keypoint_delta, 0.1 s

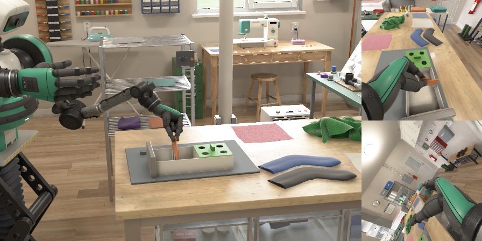R -236 223 1076, 74 -7 67, 67 5 -74, 96, tips 15 -12 123, 21 106 124, 4 106 125, -13 107 122, -28 104 102. L -29 589 1590, 12 81 -57, -95 -7 -30, 0, tips 15 -38 125, 17 -51 125, 7 -45 63, -10 -43 56, -22 -41 50. Base. Camera 713, -1 31 95, 100 2 0

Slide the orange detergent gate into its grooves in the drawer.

R500500500 L500502501496498497505498498t503489496i500503498m500500500r500501500l501501501 B500500500
